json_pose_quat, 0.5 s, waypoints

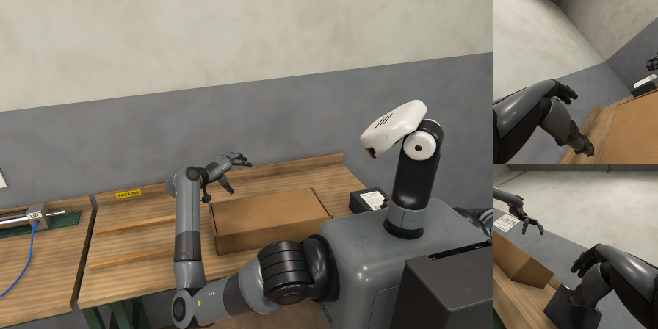R 413 -263 955, 72 50 -48, 38 28 88, 36, tips 17 21 123, 26 73 125, 6 73 125, -15 74 121. L 597 202 1078, 33 -63 -71, -33 63 -71, 91, tips 17 7 123, 28 -100 125, 6 -100 125, -17 -100 121. Base. Camera -367 383 1688, 85 -19 -50, -24 -97 -5
{"right": {"position": [0.413, -0.263, 0.955], "rotation": [0.241, 0.392, 0.764, 0.452], "gripper": 0.036, "thumb": [0.017, 0.021, 0.123], "index": [0.026, 0.073, 0.125], "middle": [0.006, 0.073, 0.125], "ring": [-0.015, 0.074, 0.121]}, "left": {"position": [0.597, 0.202, 1.078], "rotation": [0.091, -0.220, 0.897, -0.372], "gripper": 0.091, "thumb": [0.017, 0.007, 0.123], "index": [0.028, -0.100, 0.125], "middle": [0.006, -0.100, 0.125], "ring": [-0.017, -0.100, 0.121]}, "base": [0.000, 0.000, 0.000]}

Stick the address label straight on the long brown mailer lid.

{"right": {"position": [0.410, -0.293, 0.945], "rotation": [0.271, 0.427, 0.732, 0.456], "thumb": [0.017, 0.020, 0.123], "index": [0.026, 0.073, 0.124], "ring": [-0.015, 0.073, 0.121]}, "left": {"position": [0.596, 0.202, 1.078], "gripper": 0.090, "thumb": [0.017, 0.006, 0.124], "ring": [-0.017, -0.099, 0.121]}}
